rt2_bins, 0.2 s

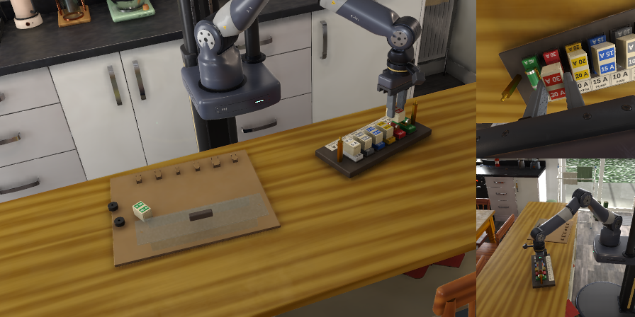R 511 372 97, 1 0 -100, 27 -96 1, 25. Base. Camera 1523 -341 823, -79 20 -58, 30 95 -9

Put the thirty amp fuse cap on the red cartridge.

0 127 128 118 128 128 128 254 128 128 128
